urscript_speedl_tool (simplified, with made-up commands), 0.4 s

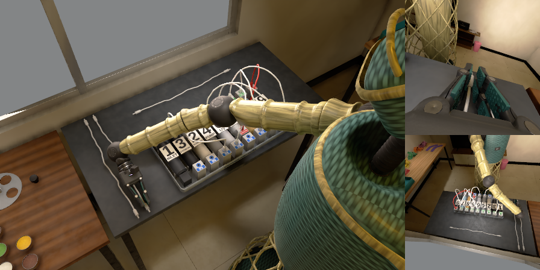R -213 1265 562, 50 37 -78, -84 0 -54, 13. Base. Camera 1295, 1 82 58, 100 -2 0

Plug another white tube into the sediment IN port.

speedl(in_tool([0.000, 0.000, 0.000, 0.00, 0.00, 0.00]), a=5)
rq_move(255)
set_base([0.000, 0.000, 0.000])
